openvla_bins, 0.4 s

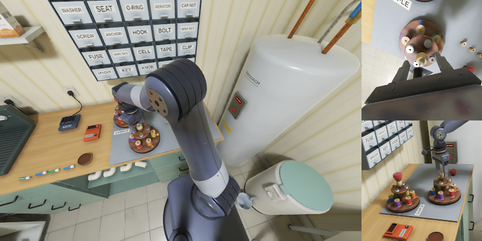R -230 27 661, 0 62 78, 50 -68 54, 68. Base. Camera 700, 1 -62 -78

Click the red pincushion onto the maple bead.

177 130 128 128 130 129 157 128 128 128
